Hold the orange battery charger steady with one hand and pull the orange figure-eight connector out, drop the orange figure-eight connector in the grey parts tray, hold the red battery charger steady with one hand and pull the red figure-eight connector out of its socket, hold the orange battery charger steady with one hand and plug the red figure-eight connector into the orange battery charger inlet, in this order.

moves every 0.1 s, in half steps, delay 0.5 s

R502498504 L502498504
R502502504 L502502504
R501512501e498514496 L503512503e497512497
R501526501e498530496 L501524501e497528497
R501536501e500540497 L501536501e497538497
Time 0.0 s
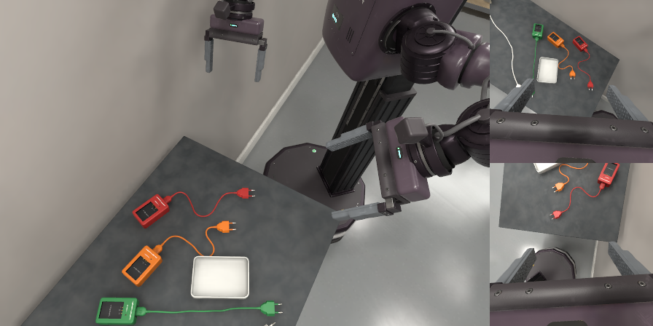C556 R495637400495592462404507529110e526545496 L536615316434574512503486599110e647589340

R500544503e496544496 L500546503e499542499
R502548504e496544496 L502548504e500544500
R503546503e497544494 L502544504e500542500
R503542503e498542496 L503538503e499542499
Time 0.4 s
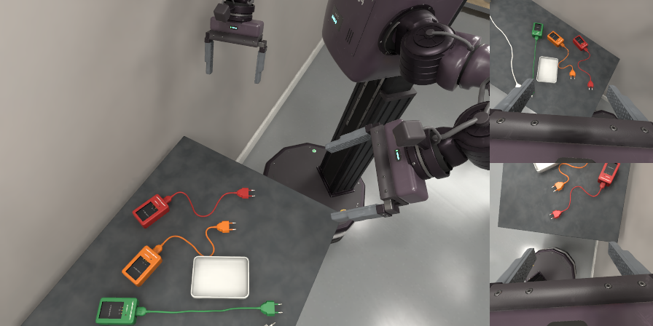C556 R495639400495592462404507529110e526546496 L536616316434574513503486599110e648590340

R502538504e498542496 L503538503e497540497
R500538503e500542497 L502538504e497540497
R500540503e498544496 L500540503e497542497
R503540503e498542496 L501540501e497542497
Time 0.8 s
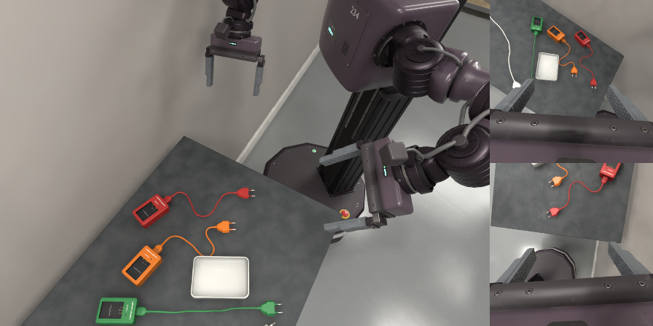C556 R495650400495592462404507529110e526555495 L536628316434574513503486599110e648599341

R503536503e500540497 L503536503e499538499
R501538501e498540496 L502538504e499538499
R500538503e498540496 L502536504e497538497
R500536503e499540499 L501534501e497538497
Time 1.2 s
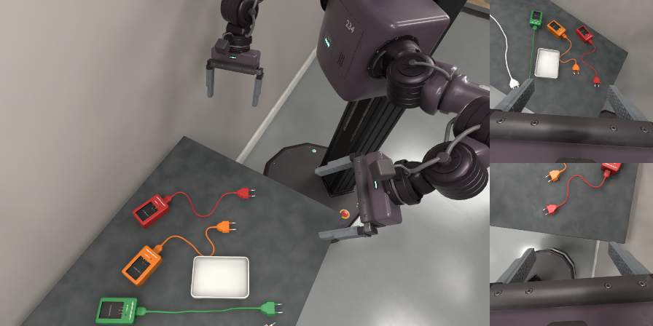C556 R495659400495592462404507529110e526564495 L536637316434574513503486599110e648608341

R500532503e501540499 L501532501e497538497
R503524503e504536501 L502524504e496534496
R503510503e503520500 L502510504e496518496
hold
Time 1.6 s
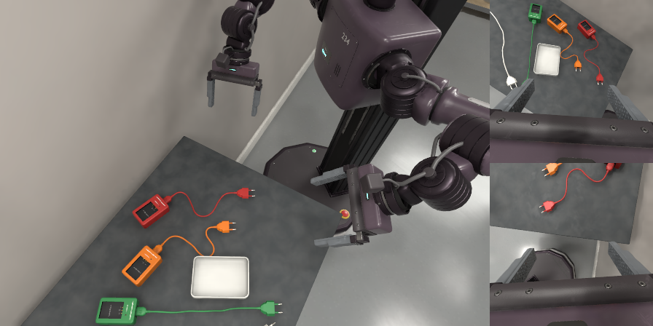C556 R495668400495592462404507529110e526573495 L536646316434574513503486599110e648617341

hold
hold
hold
R491514480493506504460e476516491 L476510499499502501460
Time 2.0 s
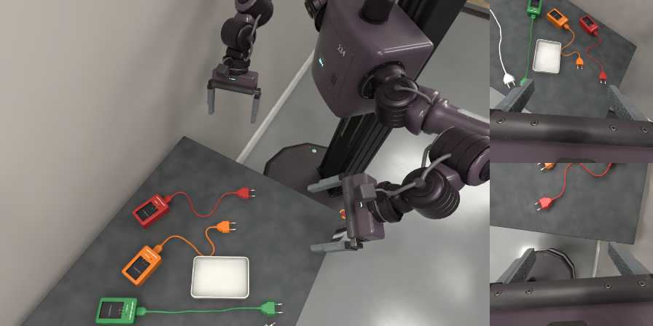C556 R495675400495592462404507529110e526582496 L536652316434574513503486599110e647626340

R480528457485512510460e461528480 L446522496497502506460
R467544430475518515460e463534457 L422536493496502507460
R460554414468522519500 L408542490496504507500
R457558405465526522460 L399546488496504510500
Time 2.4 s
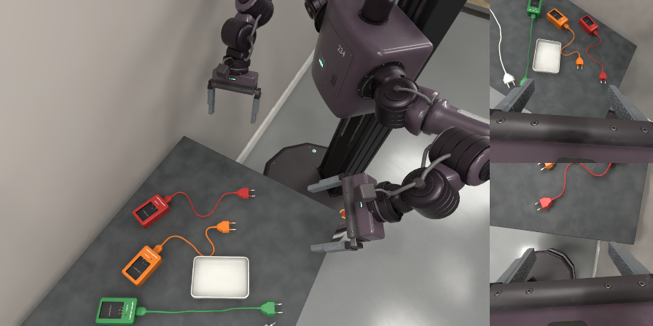C556 R495675400495592462404507529110e526582496 L536652316434574513503486599110e647626340

R459558404464526524460 L392548489496504510460
R460556408464524524465e458582419 L391550491496504510460
R462552415467522521500e448602435 L388554491495502511460
R470540436476516516500e457596452 L388554491493502510460
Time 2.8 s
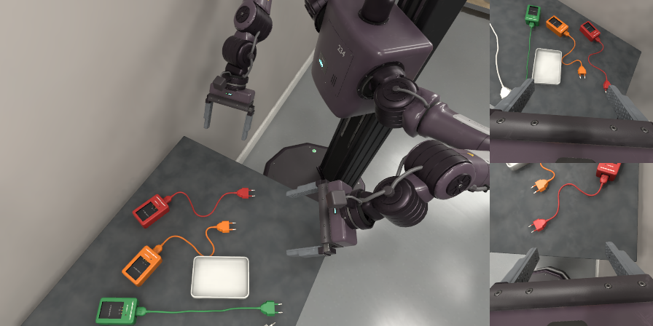C556 R491680391485587453407504536101e520587491 L526657315432572513505488599110e641628334

R480526457486510509500e474572470 L389554489495504509460
R492512479493506504500e488540483 L391554491495504509500
R498502496497502503500 L391556491493504510500e398562501
L394558491493504510500
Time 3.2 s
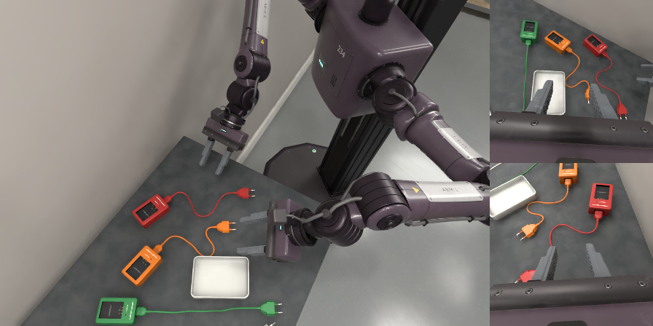C556 R480695367459566437416500554037e512601474 L499670312427567514510491599047e624636323

L395556489496502510500
L396558491497502509500
L405552490495502509500
R503498503 L425540493495502506500
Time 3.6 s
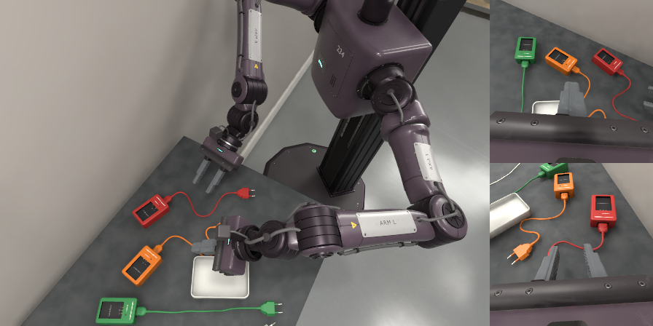C556 R476701358451558435420500560037e506616467 L474683310423562514514494599000e601654317

L450526495496500504500
L477510498
L496500502499500501500
hold
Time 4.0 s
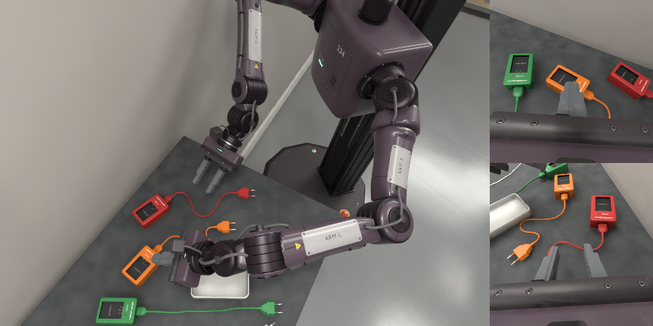C556 R476700358451558434420500560037e506616467 L450697307420558515517498599000e579663321

hold
hold
hold
hold
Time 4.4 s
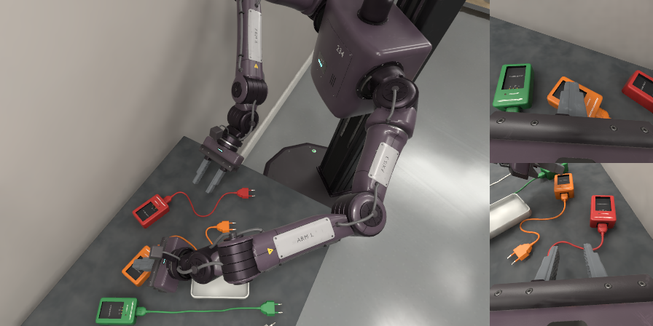C556 R476700359451558434420500560037e506616467 L441702306419556514518500598000e567665326

R502498504 L504494504
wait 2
R500498503
L500498503
R499498499 L500502506500506500500
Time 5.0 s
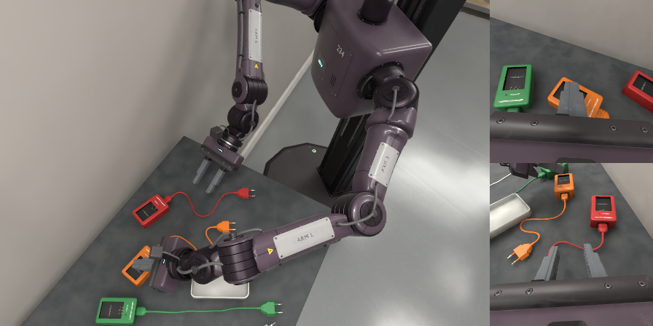C556 R476700359451558434420500560037e506616467 L441702306418556514518500598000e567665326

R496500493e494518497 L502510513500518500500
R494502486e491528495 L502520516500524500500
R491504483e493530490 L500526514500522500500
R489504479e494532486 L505522515500514500500
R488506478e493536490 L513518521
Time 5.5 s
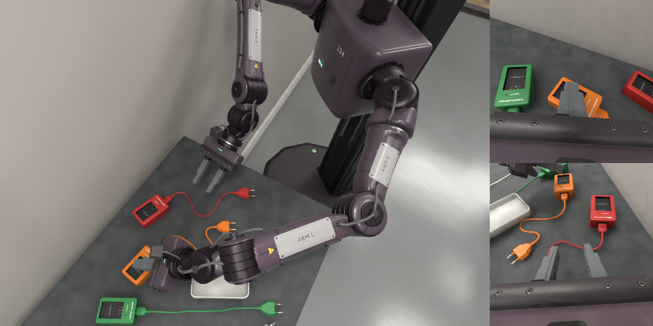C556 R476700359451558434420500560037e506616467 L441702306418556514518500598000e567665326

R489504479e493538490 L522512529
R489504479e498532487 L531508543
R488504478e500534486 L537508551
R487504479e500534486 L537508554
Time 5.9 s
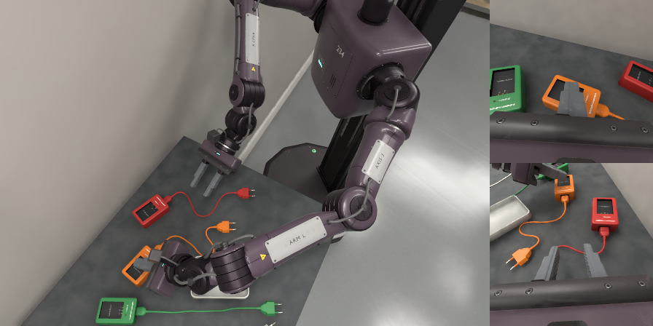C556 R474701356451558434420500560037e504620466 L440706308421556527532500595000e560662328

R490504485e502524489 L536508553
R493502488 L534508554
R496502493 L534508551
L533508547
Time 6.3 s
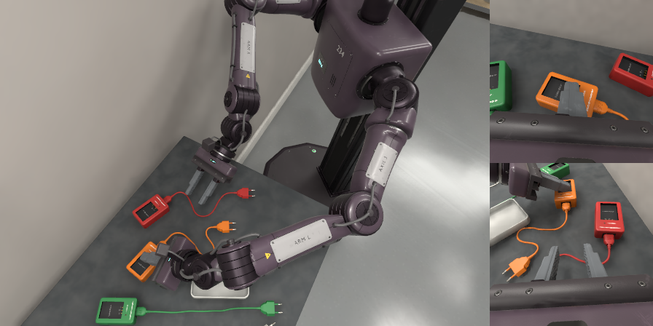C556 R471703350451558434420500560037e503627464 L444708314422555528534500594000e568667326

R501498501 L522502532
L507492510
L493488493
L484488482500500497500
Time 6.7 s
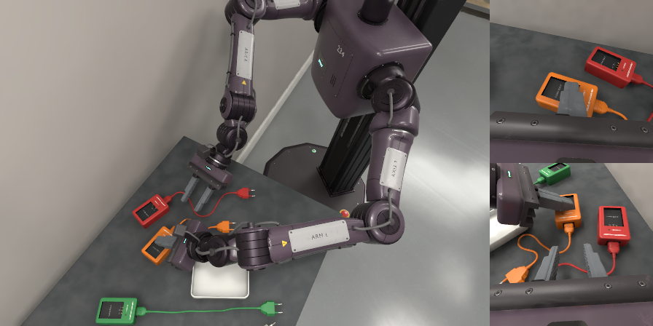C556 R468704346451558434420500560037e503631461 L451708325421555528534501594000e579670323

L488494483
L496496493499500499500
hold
hold
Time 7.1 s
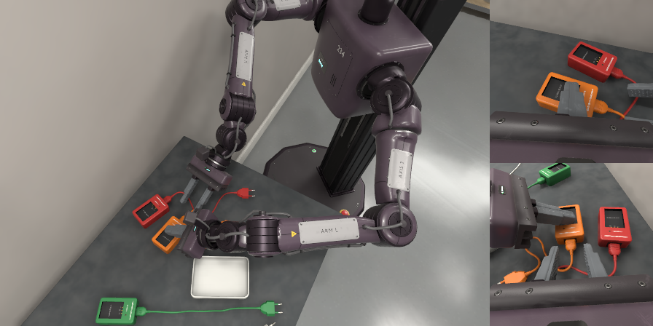C556 R468704345451558434420500560037e503632461 L456708330422556528534500594000e584670322

hold
R496508493499498501500e498526493 L500510494
R491520483499496501500e498546490 L498522487497500500500
R488530478500496500500 L497528486
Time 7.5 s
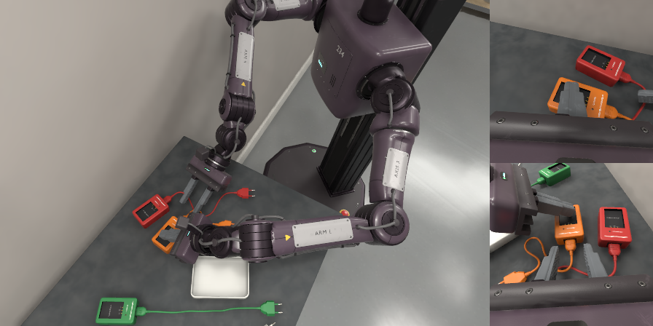C556 R468704345451558434420500560037e503632461 L453707327423557528534500594000e580669322

R486528476499496499500e511542477 L497534489
R490524482e507542484 L501536496
R491522489500498500500e505534491 L503538497
Re503518494
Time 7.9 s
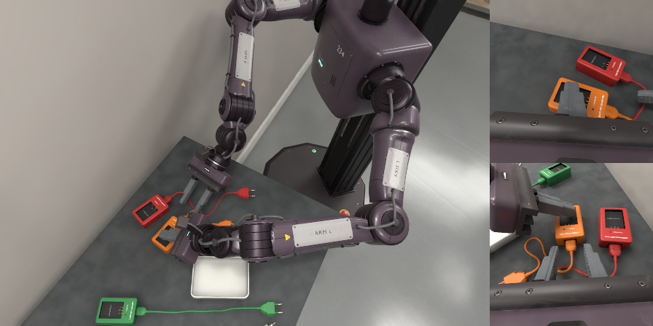C556 R468705345451557434420500559037e503633461 L453707327423557528534500594000e580669323

R497504500
hold
R497502500500500500463
hold
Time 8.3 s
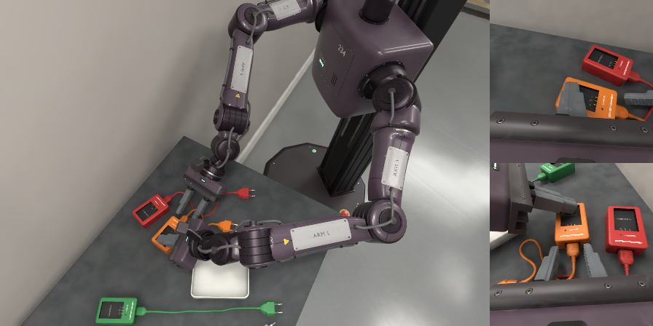C556 R465710340453557432418501557037e504643457 L451708324421555528535502594000e579670323

hold
hold
hold
hold
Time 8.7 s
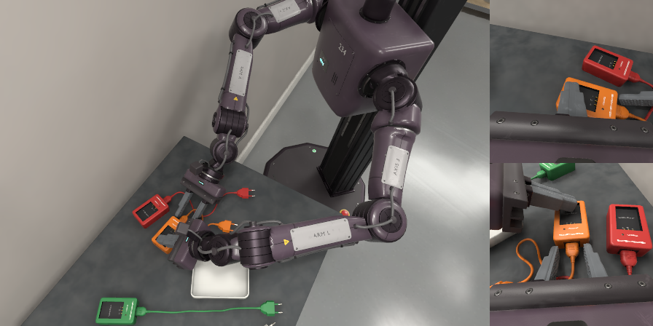C556 R465712339453557432418500557037e504645457 L451708324421554528535502594000e579670323

hold
hold
hold
hold
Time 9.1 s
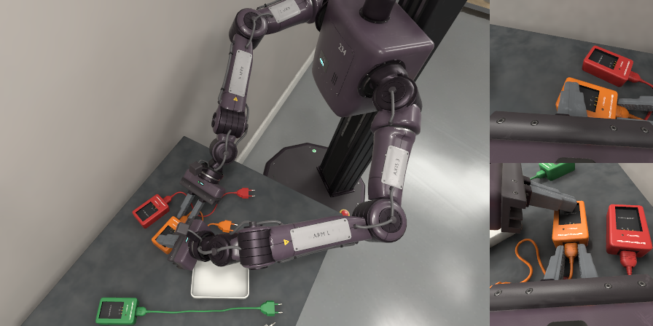C556 R464712339453557432418500557020e505645457 L451708324421554528535502594000e578670323

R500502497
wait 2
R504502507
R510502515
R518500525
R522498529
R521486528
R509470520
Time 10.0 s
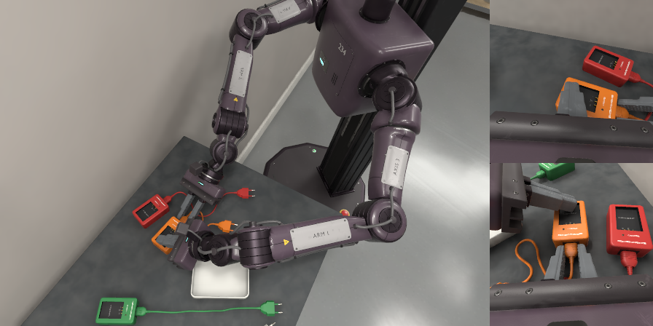C556 R464712339453557432418500557019e505645456 L451708324421554528535502594000e578670323

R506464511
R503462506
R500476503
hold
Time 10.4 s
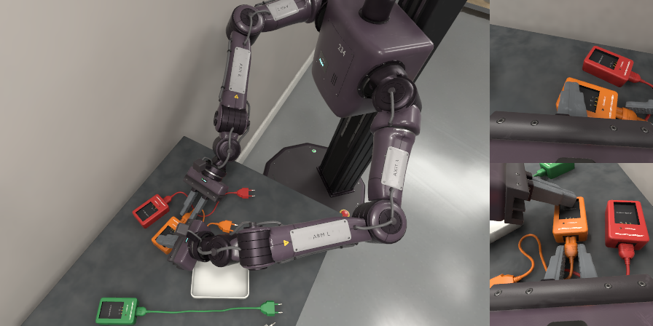C556 R467712342453556432418500557019e502643460 L451708324421554528535502594000e579670323

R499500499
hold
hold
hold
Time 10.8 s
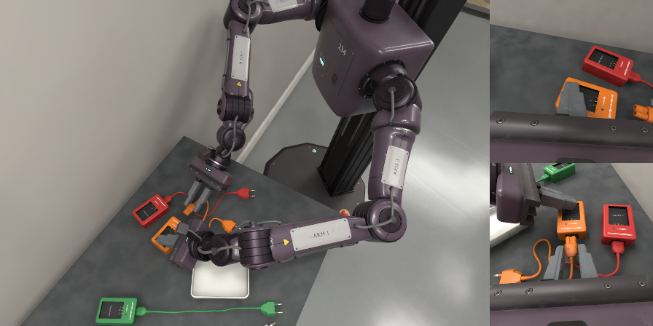C556 R469705346453557432418500557020e500638464 L451708324421554528535502594000e579670323

Re507486493
R500502500e514472483
Re521460481
Re525456477
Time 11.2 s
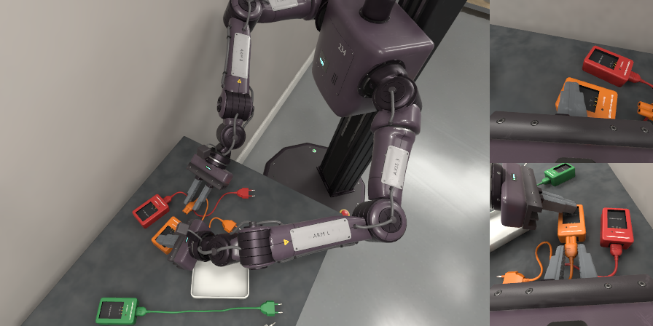C556 R469703346453557432418500557019e500637464 L451708324421554528535502594000e579670323

Re529458475
Re528466476
hold
hold
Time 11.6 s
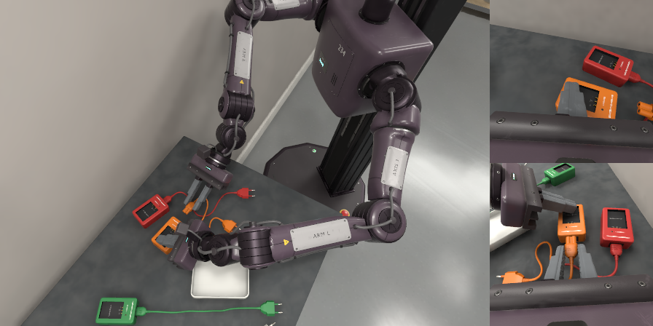C556 R469704346453557432418500557019e502634463 L451708324421554528535502594000e579670323

hold
R516500507 L510514507
R531500510e491500513 L515488514500496489500
R526498508e490506510 L518446522504488481500
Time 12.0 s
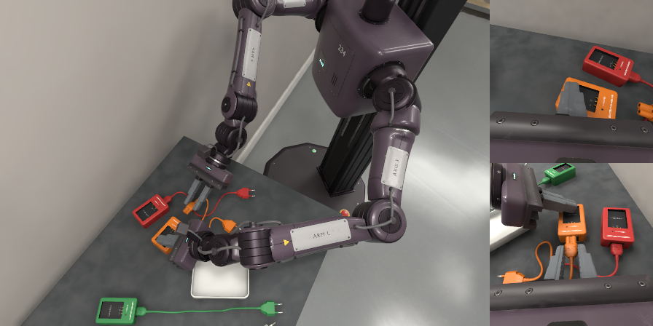C556 R469704346453557432418500557019e508625458 L451708324421554528535502594000e578670323

L519406523506476476534
L523424525509462464500
L526466525511454456500
L525492523514450453500e430466516
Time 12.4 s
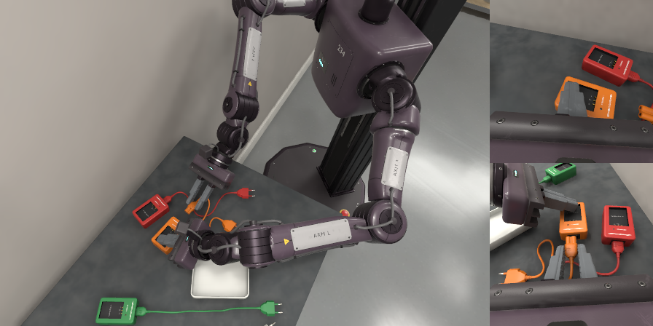C556 R471704346454557432418500557019e508624458 L452708325422556528534501594000e579670323

L525500523514450453500e427450519
L522500521511456459500e434440521
R504498504 L520498519510464466500e451428517
Re501504496 L520500519509468470500e461412518
